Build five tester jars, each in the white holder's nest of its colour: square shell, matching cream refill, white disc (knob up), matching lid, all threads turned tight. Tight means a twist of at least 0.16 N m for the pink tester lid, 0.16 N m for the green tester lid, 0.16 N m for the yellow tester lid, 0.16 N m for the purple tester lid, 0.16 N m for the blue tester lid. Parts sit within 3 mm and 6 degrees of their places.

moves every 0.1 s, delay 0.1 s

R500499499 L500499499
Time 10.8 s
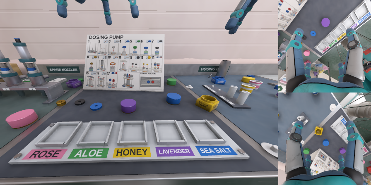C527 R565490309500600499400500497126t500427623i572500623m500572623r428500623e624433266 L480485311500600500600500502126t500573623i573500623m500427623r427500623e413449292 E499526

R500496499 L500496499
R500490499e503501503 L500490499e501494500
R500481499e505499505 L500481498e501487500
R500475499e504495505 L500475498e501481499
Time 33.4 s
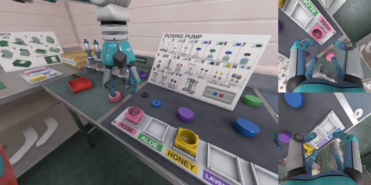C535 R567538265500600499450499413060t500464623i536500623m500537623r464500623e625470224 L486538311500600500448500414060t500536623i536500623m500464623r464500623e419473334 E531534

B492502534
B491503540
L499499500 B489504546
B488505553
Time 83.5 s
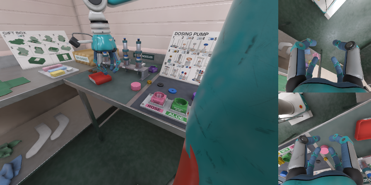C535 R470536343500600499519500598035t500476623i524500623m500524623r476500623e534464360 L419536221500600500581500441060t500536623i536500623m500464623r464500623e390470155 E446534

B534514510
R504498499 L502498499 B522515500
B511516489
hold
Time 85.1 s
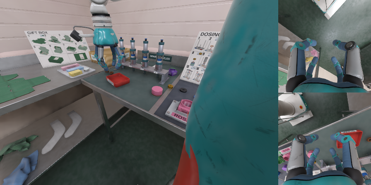C535 R474528346499600500528500596055t500465623i534500623m500534623r466500623e547458359 L419536221500600500581500441060t500536623i536500623m500464623r464500623e391470156 E446534

R547470532500532500500
R548472533500534500500
R549474534500534500500
R549476534500534500500
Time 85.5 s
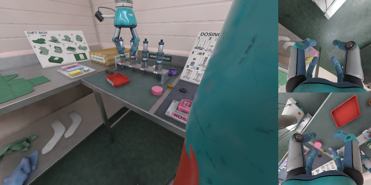C535 R493516360499600500569500572062t500463623i538500623m500538623r462500623e568452355 L419536221500600500581500441060t500536623i536500623m500464623r464500623e391470156 E446534

R549476535500535500500
R549477535499535500500
R550479535499535499500
R551482536500535499500
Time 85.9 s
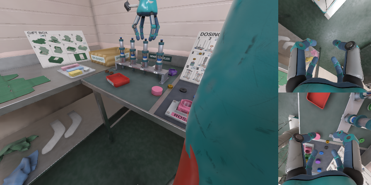C535 R514506376499600500596501528062t500462623i538500623m500538623r462500623e583447348 L419536221500600500581500441060t500536623i536500623m500464623r464500623e390470156 E446534

R551487535501535500500
R552491536500536500500
R552499536500536500500
R551508536500536500500
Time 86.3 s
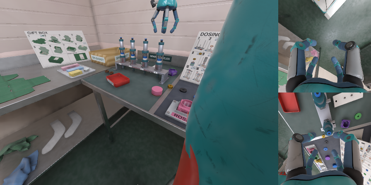C535 R536502392500600500597500475062t500462623i538500623m500538623r462500623e590446343 L419536221500600500581500441060t500536623i536500623m500464623r464500623e390470156 E446534

R547521534500533500500
R542533530501530499500
R533544523501523499500
R524552517500517500500
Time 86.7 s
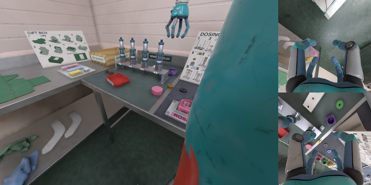C535 R555513406500600500574500433062t500462623i538500623m500538623r462500623e590448344 L419536221500600500581500441060t500536623i536500623m500464623r464500623e390470156 E446534

R516558512500511500500
R511559508501507500500
R505551504501504500500e486516512
R502539501e487512510
